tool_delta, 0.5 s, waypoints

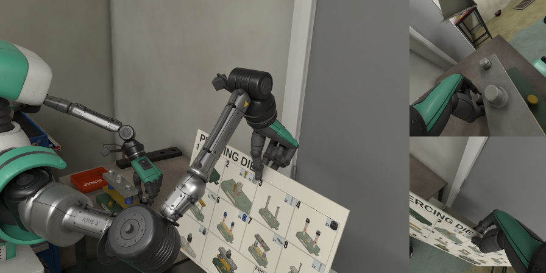R 138 504 930, -14 98 -12, 79 18 59, 0, tips 16 39 124, 25 50 126, 7 51 124, -10 43 56, -22 42 51. L -156 879 1417, 0 100 0, -72 0 70, 14, tips 15 -27 124, 15 -68 125, 7 -43 71, -10 -40 63, -21 -39 57. Base. Camera 907, 2 42 91, 100 -4 0

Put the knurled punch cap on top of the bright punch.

R500500498t509536480i492479489m497486491r500499500l501499501 L500500475500500500487t501488497i502513497m500500494r500499495l500499496 B500500500
